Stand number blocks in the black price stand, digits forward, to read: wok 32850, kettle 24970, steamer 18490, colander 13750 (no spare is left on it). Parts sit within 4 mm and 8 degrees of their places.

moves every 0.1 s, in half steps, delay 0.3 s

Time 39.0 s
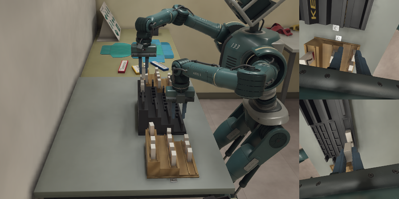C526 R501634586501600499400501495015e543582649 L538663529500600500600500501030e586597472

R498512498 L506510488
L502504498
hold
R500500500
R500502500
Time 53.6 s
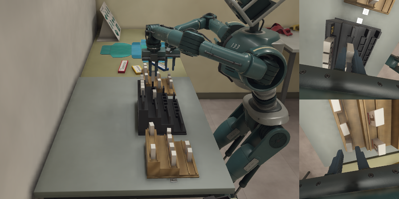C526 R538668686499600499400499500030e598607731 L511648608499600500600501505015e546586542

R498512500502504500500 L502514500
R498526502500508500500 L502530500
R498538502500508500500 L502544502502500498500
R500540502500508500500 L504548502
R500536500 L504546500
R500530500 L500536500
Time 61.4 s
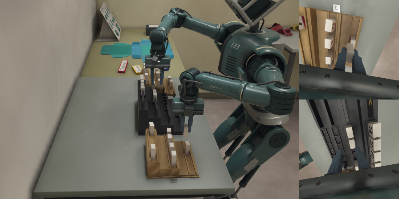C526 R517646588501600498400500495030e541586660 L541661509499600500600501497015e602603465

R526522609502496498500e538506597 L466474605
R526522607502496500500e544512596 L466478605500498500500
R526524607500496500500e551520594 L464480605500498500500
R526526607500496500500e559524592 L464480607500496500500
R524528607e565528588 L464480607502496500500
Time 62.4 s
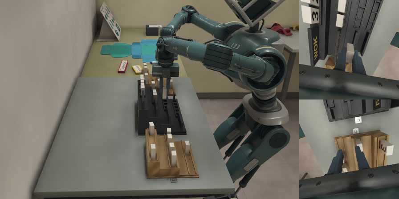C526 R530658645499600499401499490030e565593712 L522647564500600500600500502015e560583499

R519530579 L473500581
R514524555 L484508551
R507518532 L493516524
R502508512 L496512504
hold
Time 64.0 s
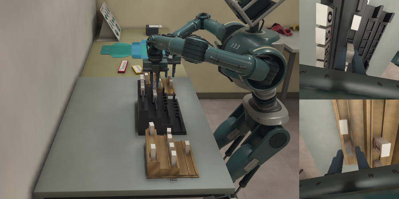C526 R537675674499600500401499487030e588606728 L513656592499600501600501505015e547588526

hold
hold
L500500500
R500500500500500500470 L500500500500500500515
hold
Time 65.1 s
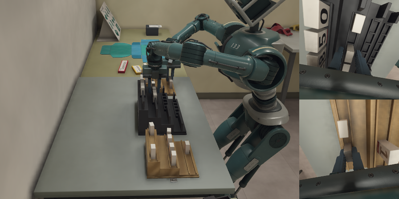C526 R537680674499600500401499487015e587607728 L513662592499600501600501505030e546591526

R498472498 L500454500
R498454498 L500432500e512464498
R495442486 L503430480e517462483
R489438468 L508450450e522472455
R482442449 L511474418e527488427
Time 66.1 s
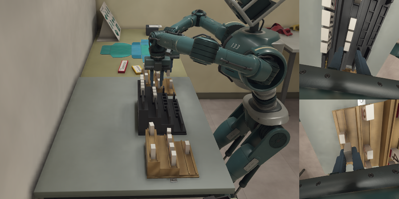C526 R534661662500600500401500488015e580601724 L515646574499600501600501505030e553583512

R475474425e444472444 L516514389498502498500e557520424
R475474423500504500500 L516516389e561524428
R475476423500504500500 L516516389e562528434
R473478423500504500500 L516516389498502500500e566528438
R473480423 L516518391e566528446
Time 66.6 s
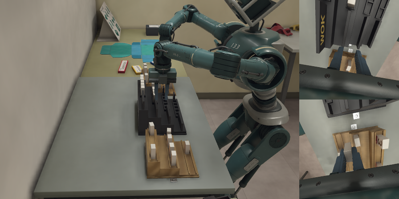C526 R527653643500600500400500490015e564591711 L520649545499600501600501503030e567587489

R475482423500504500500 L516520391500502500500e568528452
R475484423 L514520390500502500500
R475484421 L514520388
R473486423498502502500 L514522388
R475488425 L516522389
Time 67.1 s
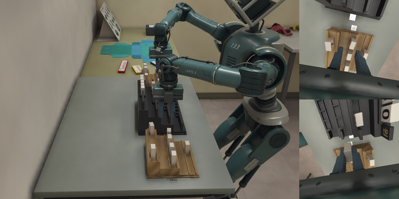C526 R521648623501600500400501494015e552586693 L524654516500600501600500501030e584594474

R478494435 L516522397498502500500
R482500447 L513522408
R487508468500502500500 L509520430
R495512486 L506516454
R498512498500500500500 L503510478
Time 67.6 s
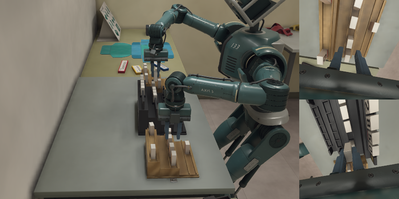C526 R515645604501600499400500495015e544585675 L529660488500600500600500500030e599603466

L500504492
hold
hold
hold
R500514500 L500510500500498500500
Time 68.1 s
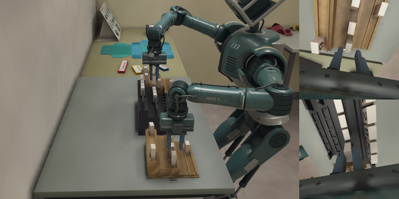C526 R514647601501600499400501495015e543586670 L530663479500600500600500500030e603605465

R500530502500500502500 L498522500
R500544502498500502500 L498534500500496498500e494498502
R500546502 L498538500e492496502
R500544502 L498534500
R500536500 L500528500
R500524500 L500518500
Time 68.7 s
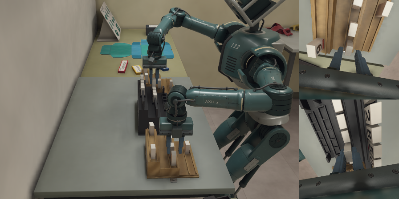C526 R513654601500600499400500496015e542589671 L529668479501600500600499502030e603606465

R502516500 L500510500
hold
L500502500
R500502500500500500515 L500500500502500500470
hold
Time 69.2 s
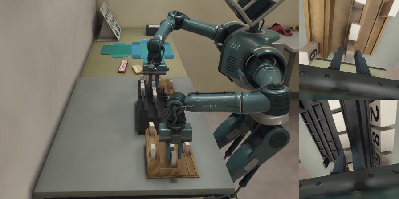C526 R513661601499600498400499496015e541592671 L529673479501600500600499502030e602606465

R500500500
hold
hold
hold
R500498500 L500498500
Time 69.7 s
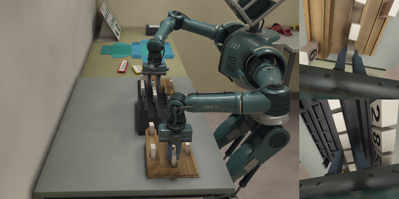C526 R513661601499600498400499496030e541593671 L529673479501600500600499502015e602606465

R500492500 L500486500
R500482500 L500470500
R500466500e506478498 L500446500
R500452502 L500428506
R498444512 L499432530
R495444526 L500452558
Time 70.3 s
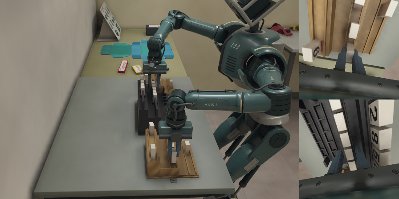C526 R514658601499600498400499496030e541592671 L529669479500600501600500502015e602606465

R492454546 L499470584498500498500
R492466564 L498478600e466472513
R489478576 L498486608
R489486580 L498488610
R489494580 L498492608
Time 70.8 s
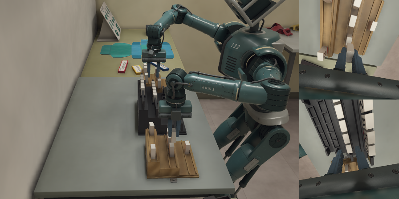C526 R512645608499600498400499495030e544585675 L529656492501600500600499502015e600602466

R489498580 L496492608
R489500582e528504551 L498494608e441468536
R489502582502502500500 L498496610500498502500e438464544
R489506580 L498496608
R489508578 L498496608
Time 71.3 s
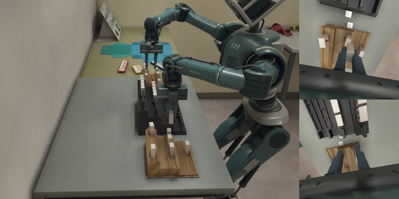C526 R510643626499600498400499495030e550586691 L528653518501600500600499503015e587596472

R489512578 L496498610
R489512580 L496498610
R489516580 L496498608502498500500e441478572
R489518578 L498500608e445480578
R489520572 L498500608e449484582
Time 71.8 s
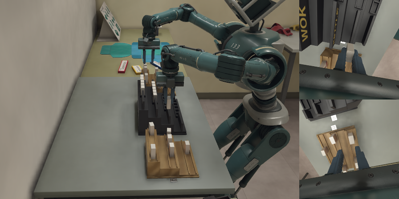C526 R507644647499600499400499496030e558589703 L527652546500600499600500503015e570588486

R490522566 L498500608e451492586
R492524554 L498502608e457494590
R495524540 L498504608e462496595
R497520522 L498504610
R498514510 L496504604
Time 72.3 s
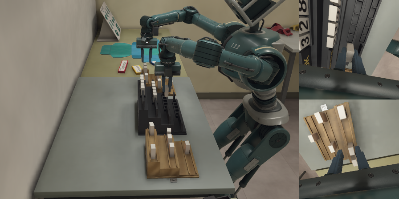C526 R504649667499600499400499496030e565594712 L526652575500600500600500504015e555584507

L499508594
L499510578
L498514548
L499516522
L500514504
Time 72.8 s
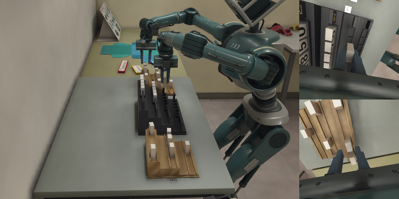C526 R503653673499600499400499496030e567596714 L525653602500600499600500504015e547585532

L500506500
hold
hold
R500512500 L500514500
R500526500 L500530500502498500500
R500538500500498498500 L502546500e494518502
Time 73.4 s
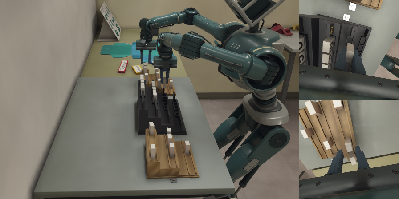C526 R503653673499600499400499496030e567596714 L525656609500600500600500504015e545587538

R500540500 L500550500e494518504
R500536500 L500546500e494520508
R502530500 L500538500e496516504
R500518500 L500524500
R500512500 L500516500
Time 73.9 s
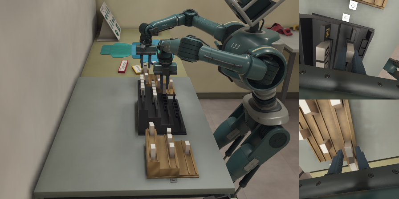C526 R503660672500600499400500496030e566598714 L525665609500600501600500505015e544590539

hold
hold
hold
R500500500500500500470 L500500500500500500515
hold
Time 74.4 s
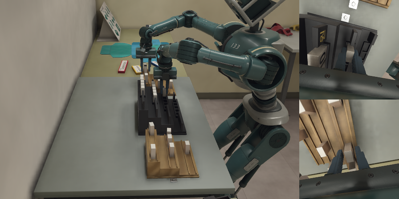C526 R503665672500600499400500496030e565600714 L526671609499600501600500505015e544593539

hold
hold
hold
hold
R500494500 L500492500
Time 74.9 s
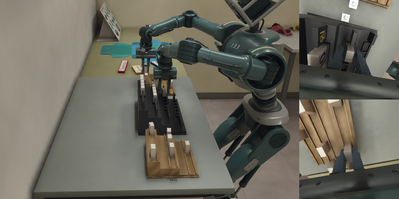C526 R503665672500600499400500496015e565600714 L526671609499600501600501505030e544593539

R500484500 L500478500
R500468494 L500454498
R505452482 L500432498
R511446462e496472490 L499428480
R518452441e489468482 L500446448
R523462423 L501468418
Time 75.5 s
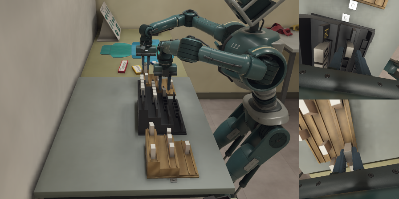C526 R503660672500600499400500496015e566599714 L526664609499600501600501505030e544591539

R525472415 L502484398
R527482415 L502494390500502500500e530492401
R527486415 L500500386e538492401
R527488413 L500502388e540504405
R525492411 L502504386498502500500e543512408
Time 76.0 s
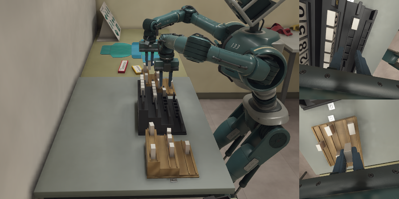C526 R508650656499600499400499495015e562592709 L526654594499600501600501505030e548585523

R527496411 L502508386e549514412
R527498411 L502508386498502500500e555516418
R527500413 L502508388e559520422
R527504411 L500510386498502498500e563522426
R527506411 L500510386e564522434
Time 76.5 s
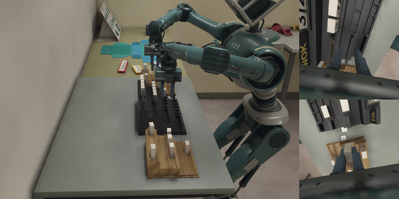C526 R516648631500600499400500495015e554588698 L526655561499600501600501503030e560586498

R527508413 L500512386498502500500
R525510415 L500514388
R525514415 L502516386
R523518425 L502516394
R518524441 L501516406
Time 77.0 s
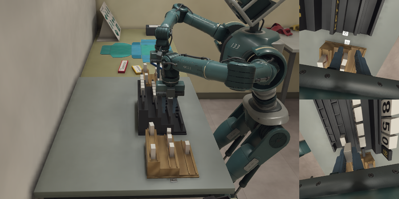C526 R523649609500600499400500495015e546585682 L527657532500600500600500501030e576592479

R511526462e491504464 L499516428
R505524484 L498514452
R500514498 L499510476
R500508502 L500504492
hold
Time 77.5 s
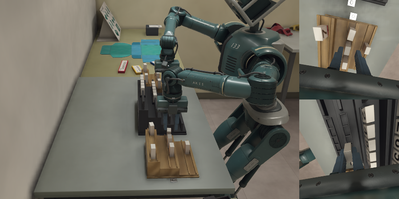C526 R528655593500600499400500495015e542587667 L528662508500600500600500501030e591599469

hold
hold
R500514500 L500510502
R500530500 L498524502
R500544502 L498534500e496498502
R500548500 L496538500e494502502
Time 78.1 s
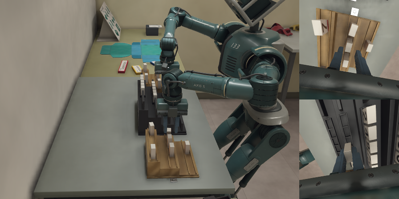C526 R528656593500600499400500495015e542587666 L528663506500600500600500501030e592600469

R500544502 L498534500500498500500e494506502
R500534500 L500528500
R500524500 L500518500
R500516500 L500510500
L500506500
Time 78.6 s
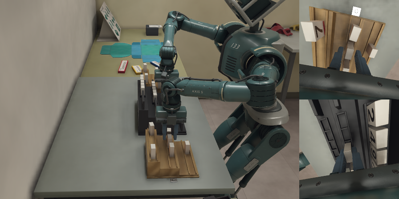C526 R528667593500600499400500496015e540592665 L527671506500600500600500502030e591601469

hold
hold
R500500500500500500515 L500498500500500500470
hold
hold
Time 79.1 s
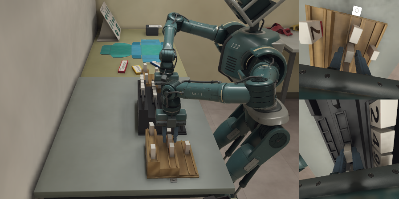C526 R528670593500600499400500496015e540594665 L527673506500600500600500502030e590602469

hold
R500498500 L500498500
R500490500 L500484500
R500476500 L500466502
R500458500 L500440508
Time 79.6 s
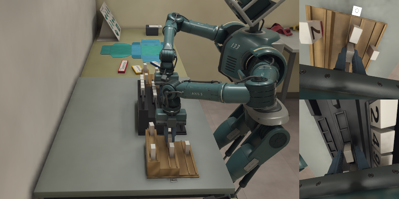C526 R528670593500600499400500496030e540594665 L527673506500600500600500502015e590602469

R500444506 L501424522
R497444526 L502426554
R494456552 L503444586e461462525
R491474574 L502464604e447460534
R491486586500498500500 L500476610e440464542
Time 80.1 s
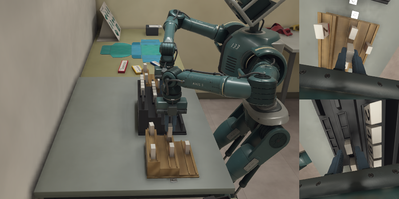C526 R528660594500600499400500495030e541590666 L527660509500600500600500503015e591600469

R491496592500496500500 L502484612e438466548
R491502592500494500500 L502490612502498500500
R489506594502494500500 L500494614
R489508594502494500500e538508567 L500500614
R491512590 L502504614
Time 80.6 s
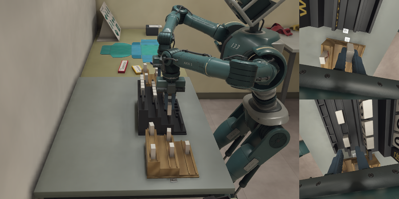C526 R525655615500600499400499494030e547588684 L527652537500600499600500503015e577590479

R491514584500498500500 L502506612
R491516574502498500500 L502512602e449486580
R494516560 L501514586500498500500e459490571
R497514538 L500518554
R497512520 L501520524
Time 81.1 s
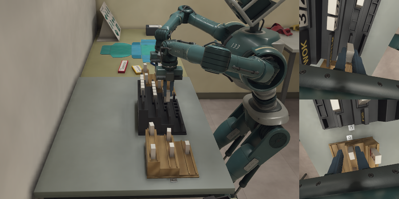C526 R522658638499600499401499490030e557591703 L527652566500600500600500503015e560585497

R498508508 L500516504
hold
hold
hold
R500512500500498500500 L500514500
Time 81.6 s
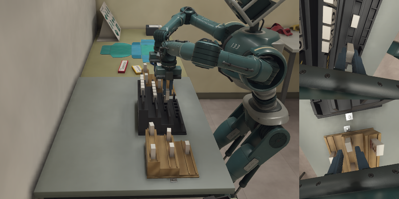C526 R521661645499600500401499489030e561594708 L527657576500600500600500504015e554585508

R502524500 L500530500502500502500
R502536500500498498500 L500544500
R502538498500498498500 L498550500502500500500
R500536498 L500546500
R500528500500498500500 L500536500
R500520500 L500524500
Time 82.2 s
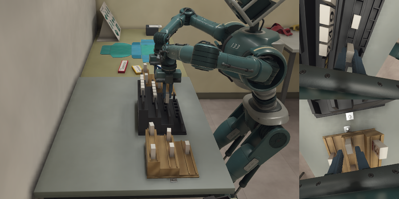C526 R522665645500600500401500488030e560596708 L527662576499600501600501504015e553588508

R500512500 L500516500
hold
hold
R500500500500500500470 L500500500500500500515
hold
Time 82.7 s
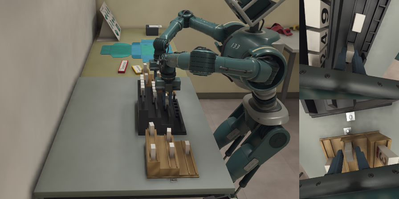C526 R522672645500600500401500487030e559599708 L527670576499600501600501504015e551592508

hold
hold
hold
hold
R500498500 L500498500
